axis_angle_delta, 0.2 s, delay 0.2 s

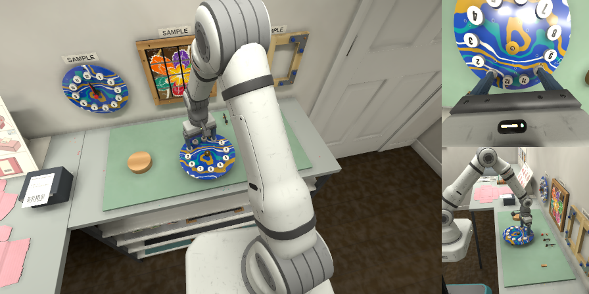R 537 155 67, 0 0 -100, -35 94 0, 96. Base. Head -7 53. Camera -6 141 748, 60 -7 -80, -12 -99 0

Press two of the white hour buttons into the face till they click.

position: 0.0 0.0 -2.0; rotation: -0.31 0.94 0.17 0.3; gripper: 9.6
base: 0.0 0.0 0.0
head: 0.1 0.0
